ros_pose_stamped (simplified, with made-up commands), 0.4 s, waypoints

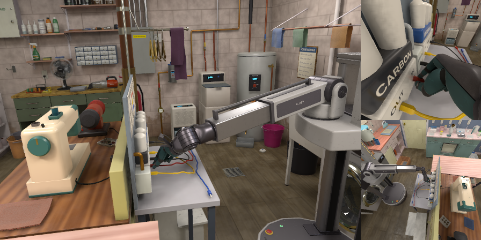R 842 190 79, 60 6 -80, 10 -100 0, 0, tips 14 39 121, 16 60 122, 7 33 70, -8 29 64, -17 31 56. Base. Camera 726 1210 591, 0 -96 -30, -100 1 -4
pose: {position: {x: 0.8421, y: 0.1905, z: 0.0790}, orientation: {x: -0.947, y: -0.047, z: -0.319, w: 0.015}}
gripper: {position: 0.0000}
thumb: {thumb_x: 0.0143, thumb_y: 0.0386, thumb_z: 0.1212}
index: {index_x: 0.0161, index_y: 0.0600, index_z: 0.1218}
middle: {middle_x: 0.0067, middle_y: 0.0327, middle_z: 0.0699}
ring: {ring_x: -0.0078, ring_y: 0.0286, ring_z: 0.0638}
little: {little_x: -0.0170, little_y: 0.0309, little_z: 0.0563}
base: {forward: 0.0000, left: 0.0000, turn_left: 0.000}

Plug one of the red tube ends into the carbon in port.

pose: {position: {x: 0.8536, y: 0.1966, z: 0.0775}, orientation: {x: -0.947, y: -0.050, z: -0.317, w: 0.020}}
gripper: {position: 0.0005}
thumb: {thumb_x: 0.0191, thumb_y: 0.0686, thumb_z: 0.1047}
index: {index_x: 0.0226, index_y: 0.0273, index_z: 0.1068}
middle: {middle_x: 0.0066, middle_y: 0.0323, middle_z: 0.0700}
ring: {ring_x: -0.0085, ring_y: 0.0289, ring_z: 0.0623}
little: {little_x: -0.0165, little_y: 0.0310, little_z: 0.0575}
base: {forward: 0.0002, left: 0.0002, turn_left: 0.001}
